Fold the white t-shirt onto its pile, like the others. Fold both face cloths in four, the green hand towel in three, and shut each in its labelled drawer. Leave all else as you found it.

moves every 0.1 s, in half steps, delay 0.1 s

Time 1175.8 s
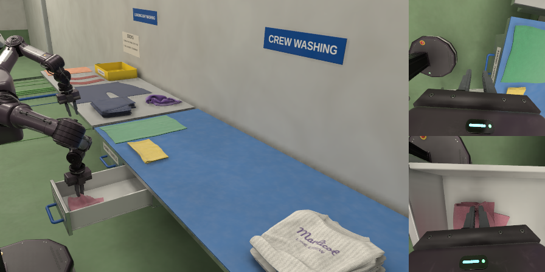C523 R359723600493599510577499564008e384617533 L327659696512599508583486554025e253572720

R510466486519502513500
R512466486519504515500
R511468484519504515500
R511472484519504515500
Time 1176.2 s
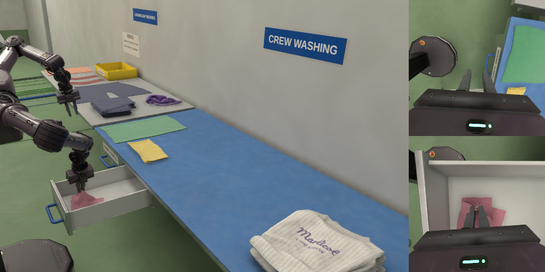C523 R362715597483595525578498562008e375613517 L327659696512599508583486555025e253572720

R513474483519504515500
R513476483519504515500
R513478483519504515500
R513482483517504515500
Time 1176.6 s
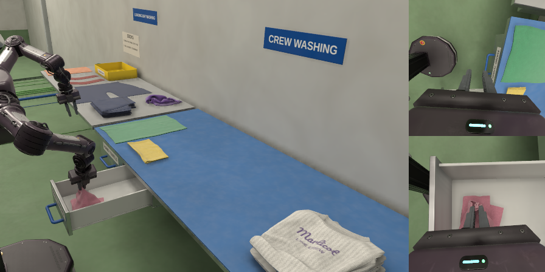C523 R365710593473588539580498560008e366610506 L327659696512599508583486555025e253572720

R510486486514504512500
R506490491509502506500
R503496495505500503500
R500498500
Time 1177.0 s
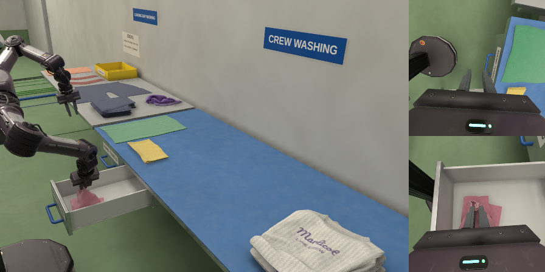C523 R368707590467582547581499558008e361609501 L327659696512599508583486554025e253572720

hold
R496498501500502500500
hold
hold
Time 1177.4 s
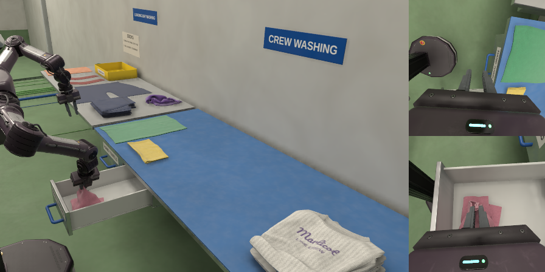C523 R368707591467582548582499558008e360609501 L327659696512599508583486554025e253572720

hold
hold
R502484498502500502500
R503466493507500503500
R505448491509500505500
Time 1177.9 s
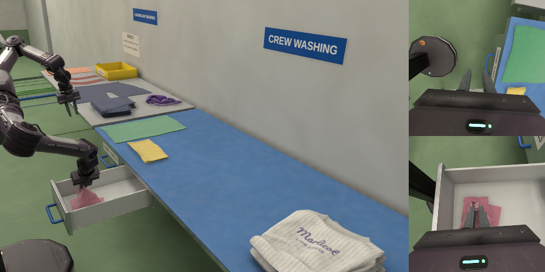C523 R368705590466581549582499558008e360609501 L327659696512599508583486555025e253572720

R503436491511500506500
R501432494512498508500
R502432498512498508500e479504485
R498434500511500506500
